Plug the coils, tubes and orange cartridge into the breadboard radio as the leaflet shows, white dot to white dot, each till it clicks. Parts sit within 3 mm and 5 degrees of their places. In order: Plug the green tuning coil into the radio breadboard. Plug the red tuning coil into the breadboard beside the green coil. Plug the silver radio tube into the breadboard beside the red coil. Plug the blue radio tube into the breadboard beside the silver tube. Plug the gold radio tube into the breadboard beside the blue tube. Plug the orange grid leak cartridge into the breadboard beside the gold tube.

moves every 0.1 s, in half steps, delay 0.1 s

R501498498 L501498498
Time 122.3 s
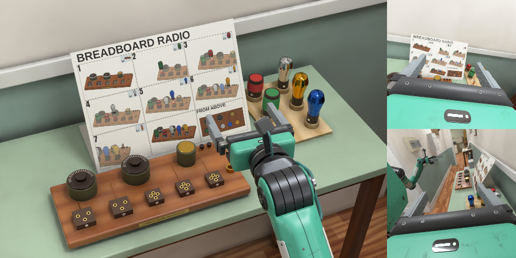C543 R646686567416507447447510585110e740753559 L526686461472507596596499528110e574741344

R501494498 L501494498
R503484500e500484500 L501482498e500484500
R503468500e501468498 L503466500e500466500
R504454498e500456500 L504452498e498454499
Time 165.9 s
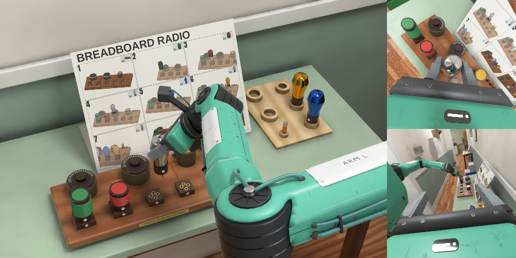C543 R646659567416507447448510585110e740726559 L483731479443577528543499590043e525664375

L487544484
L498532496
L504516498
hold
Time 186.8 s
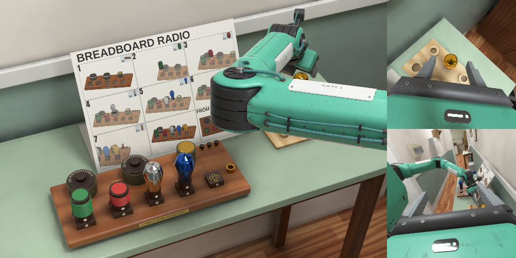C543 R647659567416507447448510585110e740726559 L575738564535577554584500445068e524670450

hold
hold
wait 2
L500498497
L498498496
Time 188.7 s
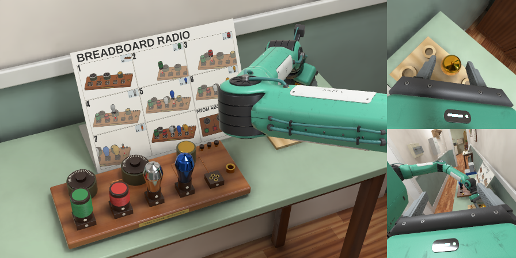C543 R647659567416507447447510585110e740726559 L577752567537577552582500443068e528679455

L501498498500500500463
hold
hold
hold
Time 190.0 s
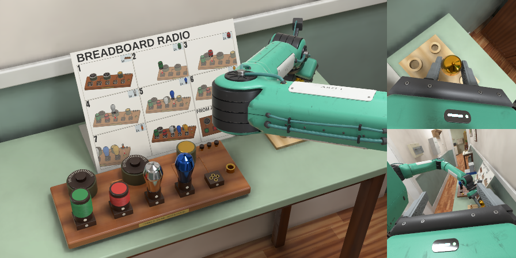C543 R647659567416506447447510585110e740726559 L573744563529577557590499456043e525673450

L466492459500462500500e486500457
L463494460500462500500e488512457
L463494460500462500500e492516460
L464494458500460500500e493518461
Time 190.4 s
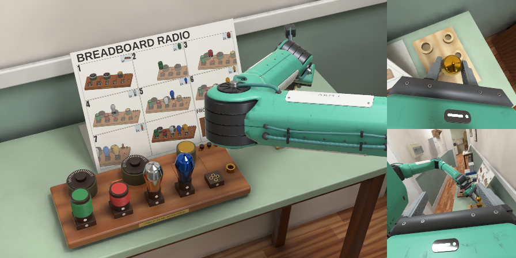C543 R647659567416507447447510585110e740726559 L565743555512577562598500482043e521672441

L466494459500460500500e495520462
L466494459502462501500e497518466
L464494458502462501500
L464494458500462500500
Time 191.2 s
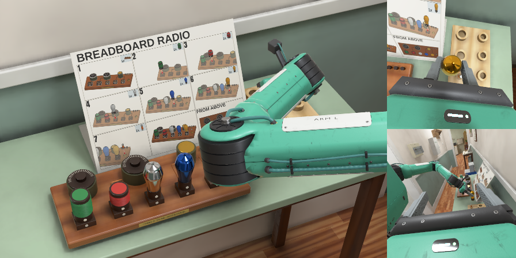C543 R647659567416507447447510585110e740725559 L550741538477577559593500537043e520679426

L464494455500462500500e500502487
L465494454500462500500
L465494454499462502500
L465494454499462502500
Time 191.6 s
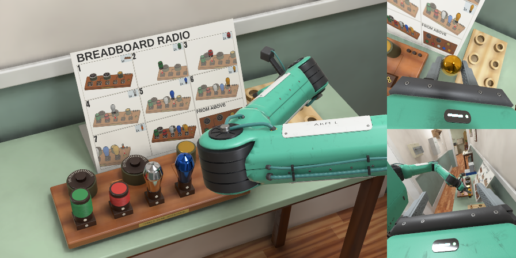C543 R647659567416507447447510585110e740725559 L543740529462577550579500561043e519679422

L467494455500462500500
L468494454500460500500
L468494454500460500500
L468494454500462500500
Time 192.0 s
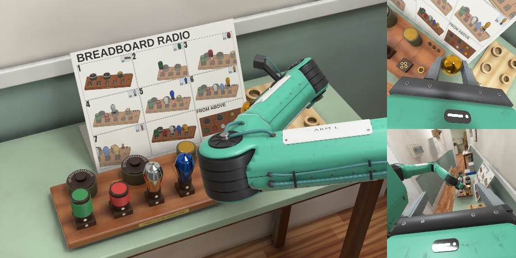C543 R647659567416507447447510585110e740726559 L536739519449578537559500581043e520680419

L468496454500462500500e499498494
L468494454499462502500e498496496
L468492454499462502500e499500494
L469494452500462500500e501502493
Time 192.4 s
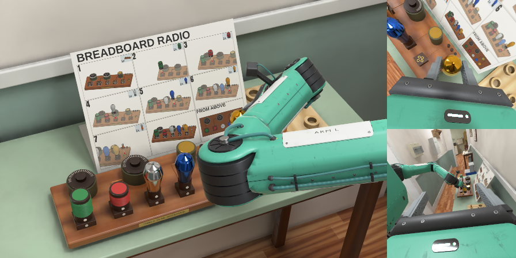C543 R647659567416507447447510585110e740726559 L529738510441578522535500594043e519680416

L469496452500462500500e501500493
L469496452500462500500
L471496450500462500500
L472496452500462500500
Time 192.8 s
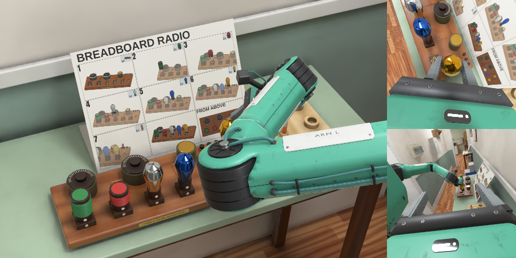C543 R647659567416507447448510585110e740725559 L522738500437578505508500600043e519680414

L473498454500462500500
L476502460499466502500
L481504466499474502500
L488508477500482500500
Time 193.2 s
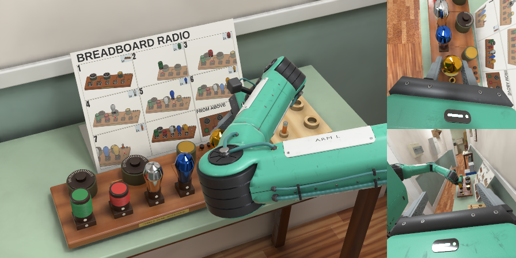C543 R647659567416507447448510585110e740725559 L516738491438577489482500598043e520681411

L494512485500490500500
L499510492500496500500
L501502496500498500500
L501498498
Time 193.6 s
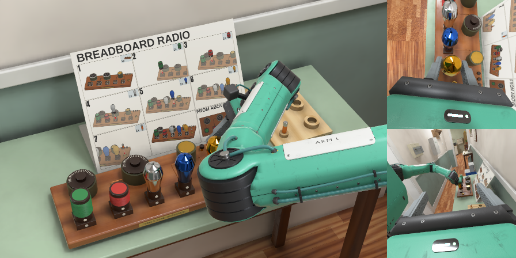C543 R647659567416507447448510585110e740725559 L515740489439578484476501597043e520682410

hold
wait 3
L503498500
hold
hold
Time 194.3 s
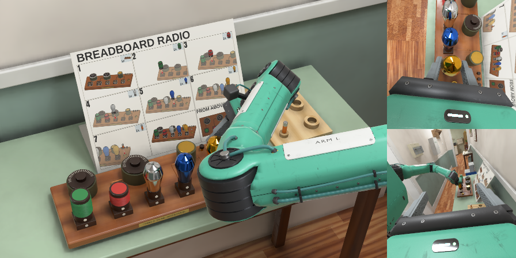C543 R647659567416507447448510585110e740725559 L515740489439578484475501597043e520682410

hold
L501504498
L500510500
L500512500
L501510498
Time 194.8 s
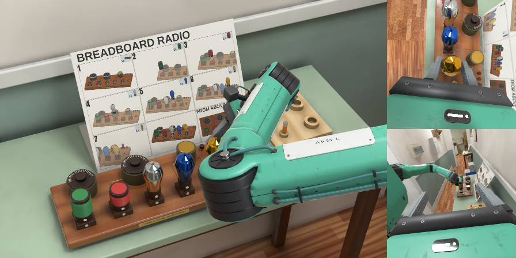C543 R647659567416507447448510585110e740725559 L515742489439578484475501597043e520683411

L503508497
L503508497
L501508498
L501508498
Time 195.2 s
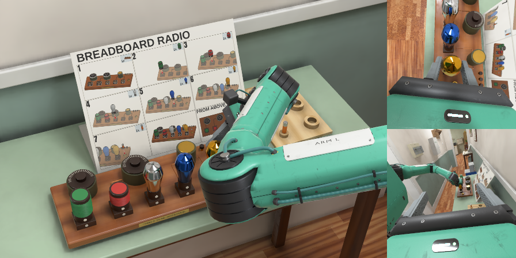C543 R647659567416507447448510585110e740725559 L515744489439578484475501597043e520684411

L501506498
hold
hold
hold
L501506498
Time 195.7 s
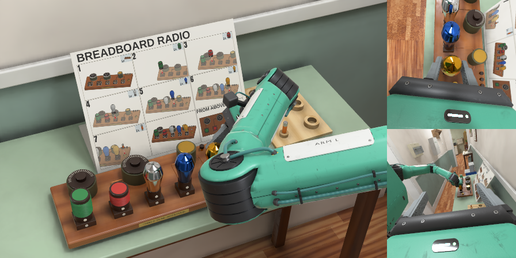C543 R647659567416507447448510585110e740725559 L515745489439578484475501597043e521684411

L501516498
L501522498
L501524498
L501526498
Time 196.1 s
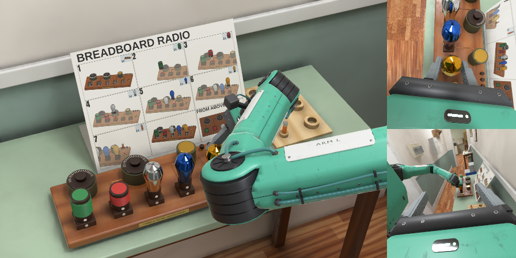C543 R647659567416506447447510585110e740725559 L515747489438577484475500597043e521685411

hold
hold
hold
L501512498e499496502
L501502498
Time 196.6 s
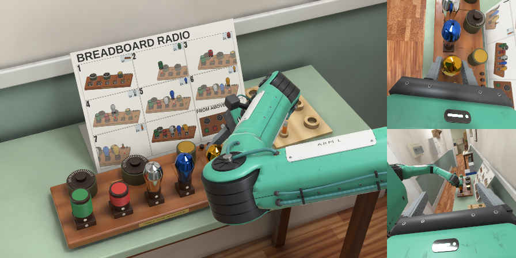C543 R647659567416506447447510585110e740726559 L515747489437576484475500597043e521686412

L501496498
L501492498
hold
hold
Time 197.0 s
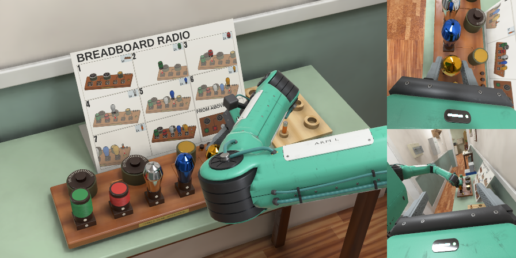C543 R646659567416507447448510585110e740726559 L515747489439578484475500597043e521684411

hold
hold
L500492500497500500525
hold
hold
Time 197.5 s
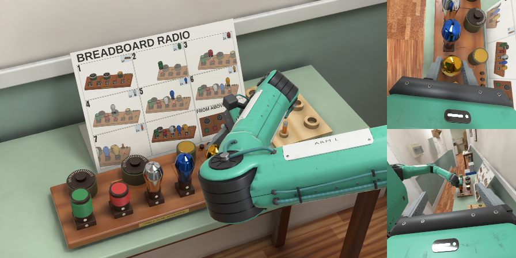C543 R647659567416507447448510585110e740725559 L515746489439577484475500597053e521684411

hold
hold
hold
hold
L506480499
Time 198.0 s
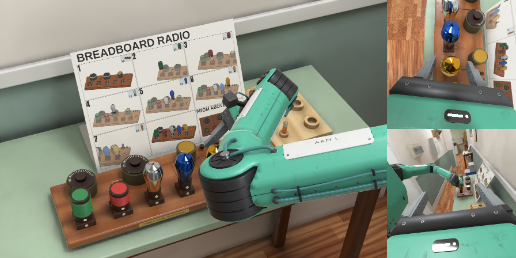C543 R647659567416507447448510585110e740725559 L515746489439577483475501597068e520684412

L510460500
L516436505503502500500e492472506
L526430513503506500500e489456517
L543460535500518500500e493470538
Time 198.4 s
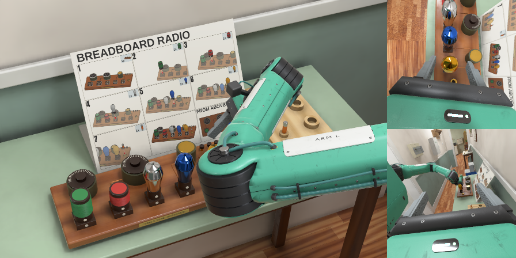C543 R646659567416507447447510585110e740726559 L517737490439578485476500597068e520681412

L561502558499530502500e499486564
L573530569499534502500e505502576
L573534572500534503468e509512574
L574536571500536503500e514522571
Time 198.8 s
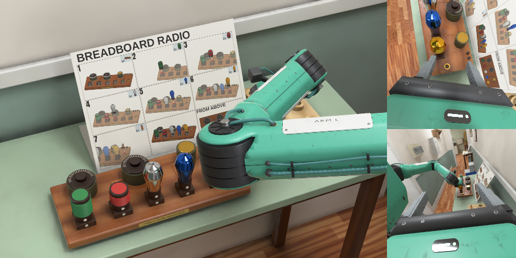C543 R647659567416507447448510585110e740725559 L530738502436577497497501600068e519677423

L573534569502536501500e518524569
L574534568502536501500
L575536569502536501500
L577536570502536501500
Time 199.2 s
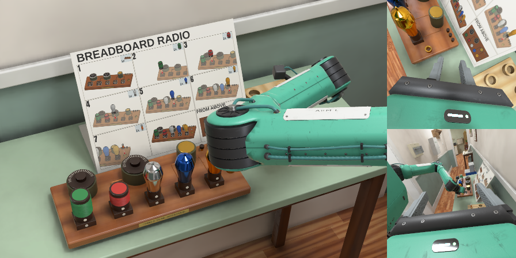C543 R647659567416507447447510585110e740726559 L545745517437576514522501597036e522682437

L573534569502536501500e528520564
L568530563502534501500e526514557
L558526552502528501500e523512547
L544520538500520500500
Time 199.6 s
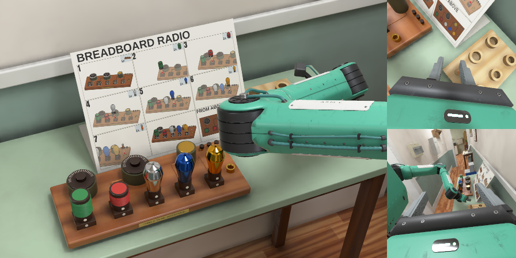C543 R647659567416507447448510585110e740726559 L560752531441575530545500589036e528686450

L528512523500514500500
L512504510
L504500501
hold
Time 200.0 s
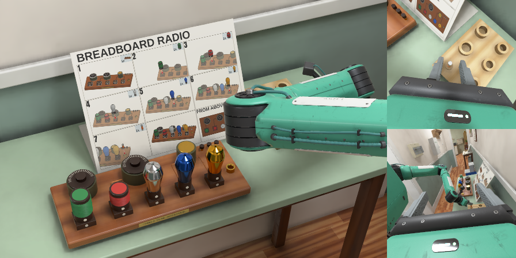C543 R647659567416507447447510585110e740725559 L565755536443575534553501585036e531688456

hold
hold
hold
L498498496
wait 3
L498514499
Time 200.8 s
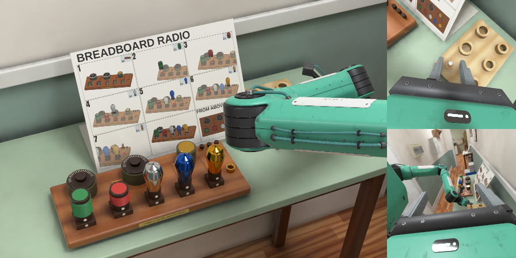C543 R647659567416507447448510585110e740726559 L565755536444575534553500585036e531688455

L494530501501500498500
L492540501
L492536501
L496528499
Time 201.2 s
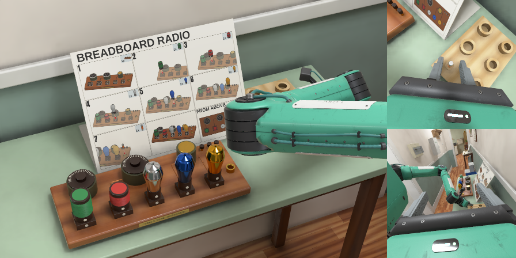C543 R647659567416507447448510585110e740726559 L563760536444575535552500585036e532690455

L497518500
L498508499
hold
L500500497
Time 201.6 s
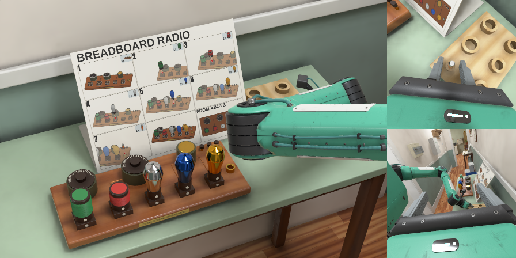C543 R647659567416507447447510585110e740725559 L563765537444575535552500585036e532693455

L500500497498500499464
hold
hold
hold
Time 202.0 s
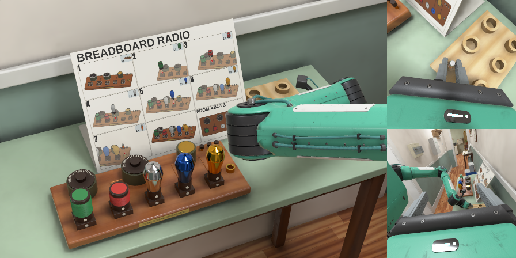C543 R647659567416507447448510585110e740725559 L563765537445576534552500585011e532693454

hold
hold
L501482498
L498468496e492480501
L482458480500494500500e483474486
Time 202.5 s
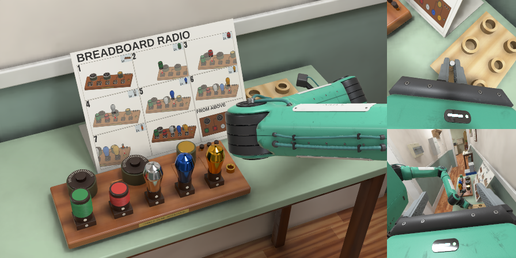C543 R647659567416507447447510585110e740726559 L563763537445576534553500585011e532692454

L462456458500484500500e477476468
L440464438500476500500e472480449
L424474423500470500500e471482435
L417480415500466500500e471482428
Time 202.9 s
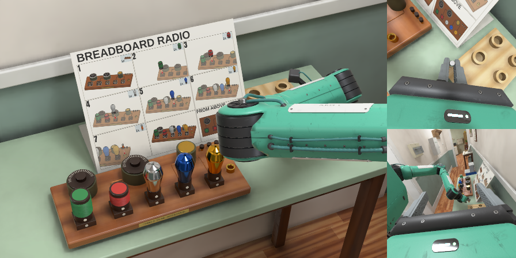C543 R647659567416506447447510585110e740726559 L554755527441576527542500591011e527687448

L419482413500466500500e474482427
L419484416499466502500e477482427
L422486418499468502500e483486429
L433490427499472502500e488488439
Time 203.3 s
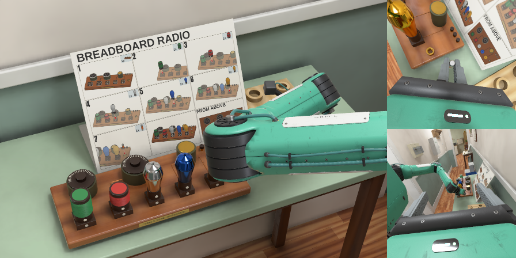C543 R647659567416507447448510585110e740726559 L536752510436576512518500598011e522683432

L444498439500476500500e492490452
L463506460500484500500
L481514476500492500500
hold
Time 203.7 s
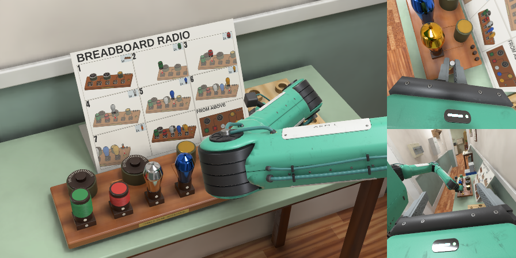C543 R647659567416507447448510585110e740726559 L526752499435576502504501600011e520681421

L500502497
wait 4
L503498500
hold
hold
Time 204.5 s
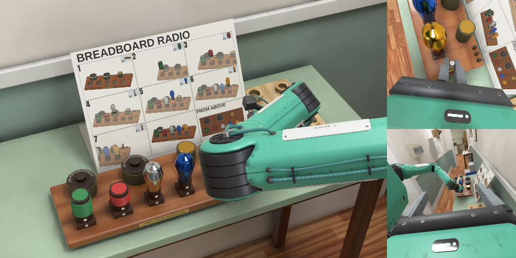C543 R647659567416507447447510585110e740726559 L526753499435576502503501600011e520682420

hold
L501506498
L501514498
L501514498
L501510498
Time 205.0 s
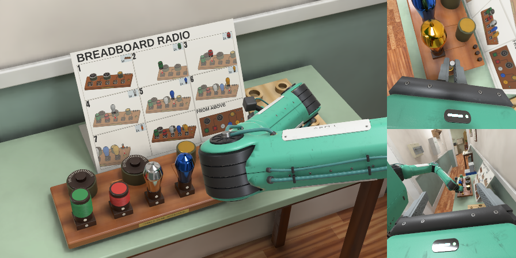C543 R647659567416507447448510585110e740726559 L526755499435576502503501600011e520682421

L501508498
L501508498
L501508498
L501508498
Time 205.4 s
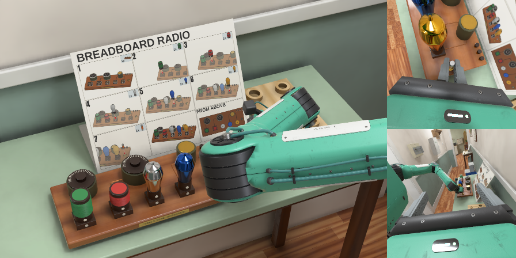C543 R647659567416507447448510585110e740726559 L526757499435576502503501600011e520684421

L501506498
hold
hold
L501508498
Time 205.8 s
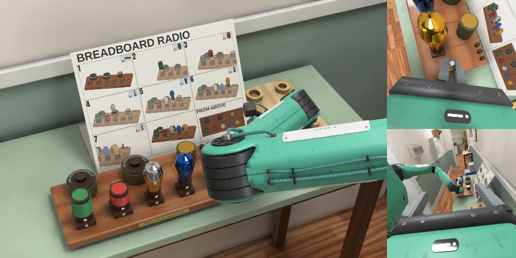C543 R647659567416507447448510585110e740726559 L526758499435576502503501600011e521684421

L501514498
L501518498
L503522497
L503518497498500499500
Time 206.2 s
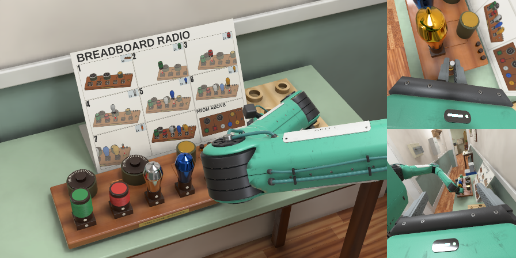C543 R647659567416507447447510585110e740726559 L526760499434575502503500600011e521685421

hold
hold
L500508497
L500502497
L500498497
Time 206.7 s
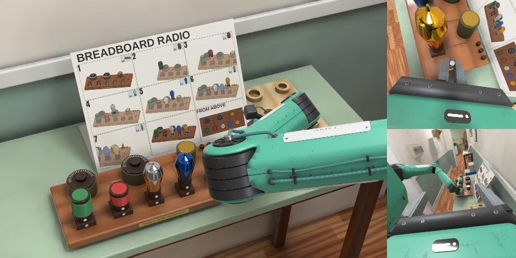C543 R647659567416507447447510585110e740726559 L526760499434575501503501600011e521686422

hold
L503496497
hold
hold
L501496498500498500525
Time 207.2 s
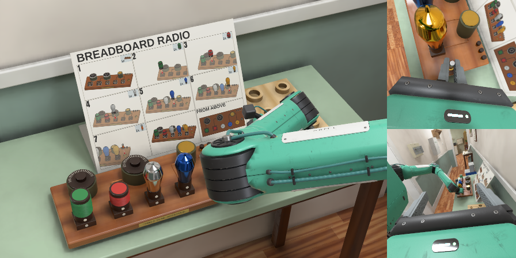C543 R647659567416507447448510585110e740726559 L526760499435576501503501600011e521685421

hold
L501498498500500500500
hold
hold
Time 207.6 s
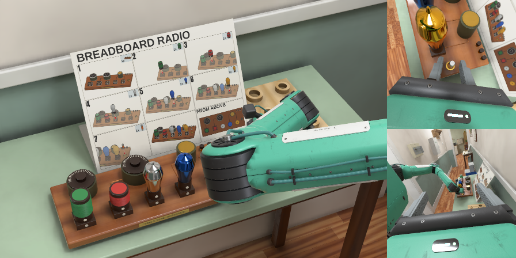C543 R647659567416507447448510585110e740726559 L526760499435576501503501600036e521685421

hold
L507482498
L515464497
L533444498e495480509
L549434496e495478516
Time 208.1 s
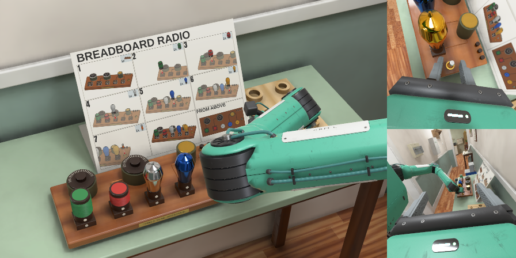C543 R647659567416507447447510585110e740726559 L527756499435576501503501600036e521684421

L564428498502500501500e494470529
L571432498502500501530e495452550
L567438497e496438559
L559448497e499442556
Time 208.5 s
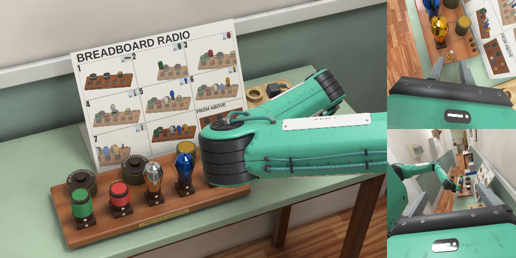C543 R647659567416507447447510585110e740726559 L539743499434576502503500600041e519677427

L542464496e502456542
L528476497e502470530
L513488497e500486513
L505496497e501496506
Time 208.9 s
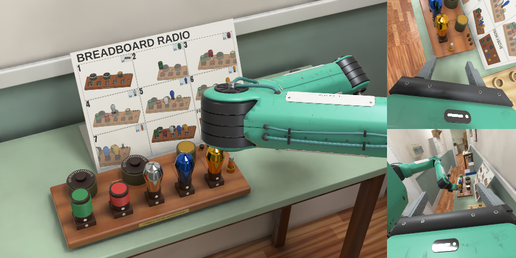C543 R647659567416506447447510585110e740726559 L548734498434575502503500600066e519668436

hold
hold
L501498498
hold
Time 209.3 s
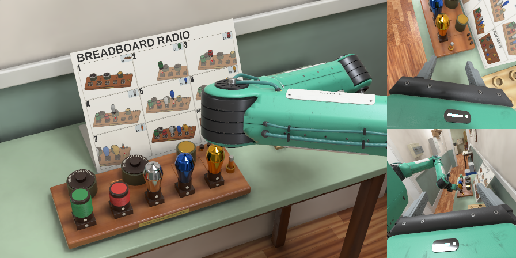C543 R647659567416507447447510585110e740725559 L549734498434575502503500600066e520667436

hold
hold
hold
hold
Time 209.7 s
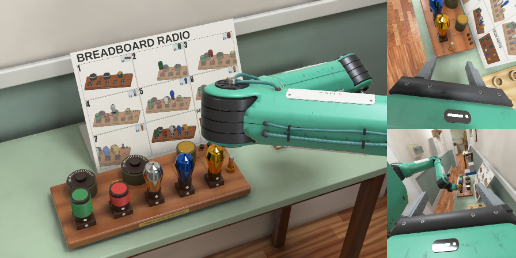C543 R647659567416507447448510585110e740726559 L549734498434575502503500600066e520667436

hold
hold
hold
hold
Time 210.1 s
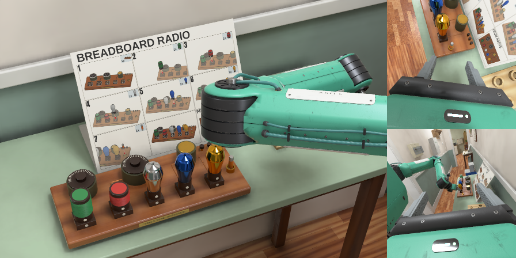C543 R647659567416507447448510585110e740726559 L549734498434575502503500600066e520667436

done
